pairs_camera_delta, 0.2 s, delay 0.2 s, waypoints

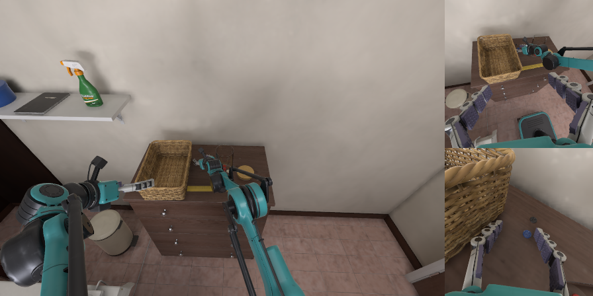R -130 68 1169, -34 -9 94, 91 -29 30, 72. L -282 117 620, 28 2 96, 96 -11 -27, 116. Camera 872, 0 -74 -68

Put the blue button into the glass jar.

R: position x=-1 y=-1 z=+7 rotation rx=-0.2 ry=+0.0 rz=+0.0 | L: position x=+0 y=-1 z=+0 rotation rx=+0.1 ry=+0.0 rz=+0.0
